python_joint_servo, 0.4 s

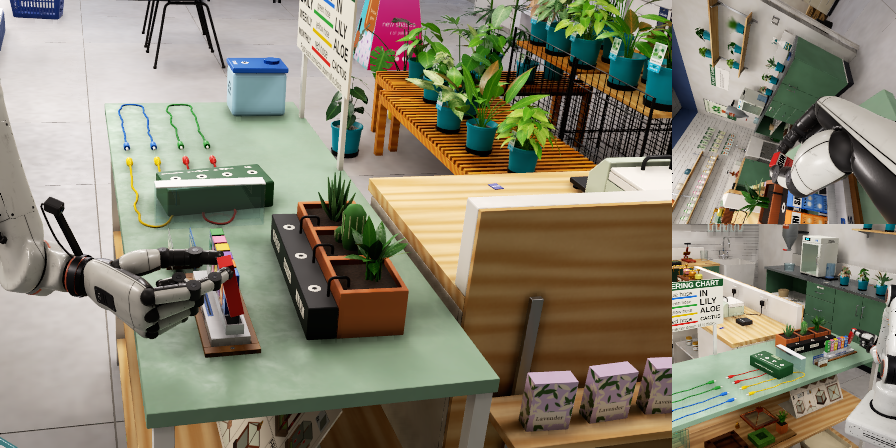R joints 66 41 118 5 -84 136, 457 -596 145, 96 -22 16, -18 -96 -21, 8, tips 22 46 176, 24 88 178, 9 64 89, -14 60 80, -31 59 72. Torso joints 505. Base. Camera -108 -1657 773, 54 73 -41, 82 -56 7
arm.servo_j([1.159, 0.721, 2.058, 0.092, -1.459, 2.376])
arm.gripper.move(0.008)
arm.move_thumb(0.022, 0.046, 0.176)
arm.move_index(0.024, 0.088, 0.178)
arm.move_middle(0.009, 0.064, 0.089)
arm.move_ring(-0.014, 0.060, 0.080)
arm.move_little(-0.031, 0.059, 0.072)
torso.move(0.505)
base.move(0.000, 0.000, 0.000)

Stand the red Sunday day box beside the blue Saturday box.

arm.servo_j([1.152, 0.753, 2.052, 0.114, -1.492, 2.379])
arm.gripper.move(0.000)
arm.move_thumb(0.027, 0.070, 0.168)
arm.move_index(0.027, 0.061, 0.169)
arm.move_middle(0.009, 0.063, 0.089)
arm.move_ring(-0.014, 0.061, 0.080)
arm.move_little(-0.030, 0.059, 0.073)
